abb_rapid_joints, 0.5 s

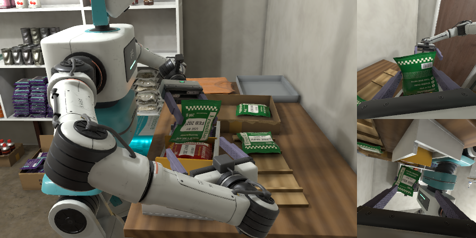R joints 85 74 -112 84 -5 98 61, 333 -265 191, -34 94 -4, -94 -34 -3, 128. L joints 55 38 -75 141 29 -43 -130, 339 -103 199, 33 -88 -33, -89 -41 20, 100. Torso joints 350. Base. Camera 307 -918 560, -2 91 -40, 100 1 -3
T_ROB_R: MoveAbsJ [84.6,73.7,-111.7,83.7,-5.1,98.0,60.8], vmax, fine, tool0;
T_ROB_R: g_MoveTo 128.0;
T_ROB_L: MoveAbsJ [55.1,38.1,-74.9,140.5,29.0,-43.1,-129.7], vmax, fine, tool0;
T_ROB_L: g_MoveTo 100.3;
Set_torso [349.8];
Set_base [0.0,0.0,0.0];

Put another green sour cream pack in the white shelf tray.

T_ROB_R: MoveAbsJ [83.5,73.4,-112.2,84.0,-3.4,98.3,61.1], vmax, fine, tool0;
T_ROB_L: MoveAbsJ [35.9,19.5,-77.1,130.6,-5.9,-34.2,-135.5], vmax, fine, tool0;
T_ROB_L: g_MoveTo 98.1;
Set_base [-0.1,0.0,0.0];
